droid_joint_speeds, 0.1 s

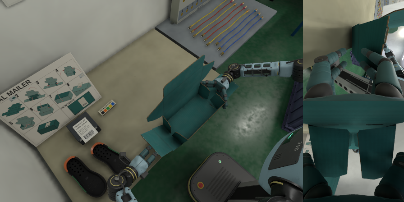R joints 44 53 -75 79 -16 62 -27, 457 -122 879, 2 99 -13, -100 2 0, 112, tips 18 -94 113, 19 95 113, -19 94 113, -19 -95 112. L joints 82 75 -109 80 -23 69 -112, 454 313 908, 8 -85 -52, -1 -52 85, 33, tips 19 25 131, 19 -24 131, -19 -24 131, -19 24 131. Torso joints 692. Base. Camera 325 432 1722, 35 -33 -88, -70 -72 -1

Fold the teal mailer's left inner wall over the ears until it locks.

[0.00, 0.00, 0.00, 0.00, 0.00, 0.00, 0.00, 0.00, 0.000, 0.000, 0.000, 0.000, 0.000, 0.000, 0.000, 0.000, 0.000, 0.000, 0.000, 0.000, 0.28, 0.12, 0.08, 0.61, -0.53, -0.28, 0.70, 0.63, 0.000, 0.000, 0.000, 0.000, 0.000, 0.000, 0.000, 0.000, 0.000, 0.000, 0.000, 0.000, 0.000, 0.000, 0.000, 0.00]
